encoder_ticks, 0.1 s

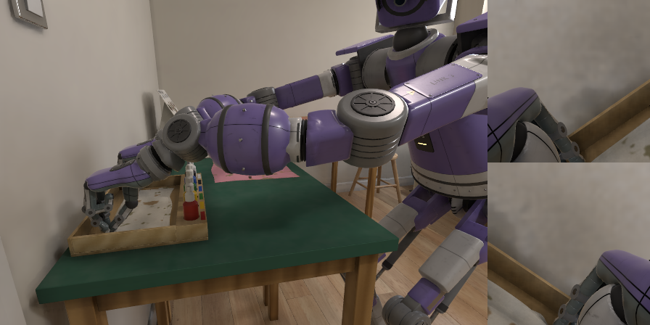R joints 107 23 -79 60 25 -48 64, 786 -147 29, 34 -4 -94, 93 -10 34, 0, tips 16 27 123, 22 43 123, 6 42 123, -10 43 56. L joints 104 6 -63 42 26 -40 40, 806 42 30, 34 -4 -94, -93 10 -34, 0, tips 16 -29 123, 22 -43 123, 5 -42 122, -10 -43 56. Torso joints 307. Base. Camera 677 544 259, -26 -93 -26, -96 28 -3
3262,2312,1145,2731,2336,1499,2773,0,16,27,123,22,43,123,6,42,123,-10,43,56,3226,2118,1326,2521,2341,1593,2507,0,16,-29,123,22,-43,123,5,-42,122,-10,-43,56,307,0,0,2048

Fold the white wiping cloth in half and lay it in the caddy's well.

3260,2305,1146,2715,2333,1509,2772,0,16,29,123,22,42,122,6,42,123,-10,43,55,3228,2105,1326,2492,2342,1610,2501,0,16,-32,122,22,-42,122,5,-41,122,-10,-42,56,307,0,0,2048
